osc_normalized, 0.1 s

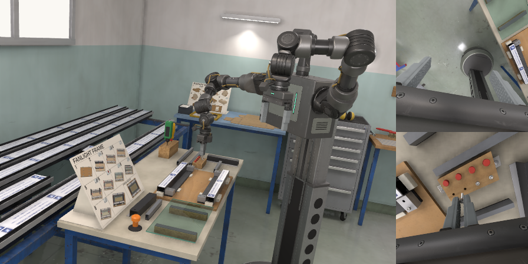R 289 -458 908, 0 0 -100, -82 -57 0, 8. L 486 368 1311, 0 0 -100, 0 -100 0, 110. Base. Camera 1358 1406 1593, -47 -85 -25, -88 45 11

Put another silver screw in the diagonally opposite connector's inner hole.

[0.063, 0.114, 0.011, -0.002, -0.003, 0.081, 1.00, 0.000, 0.000, 0.000, 0.000, 0.000, 0.000, -1.00, 0.000, 0.000, 0.000]
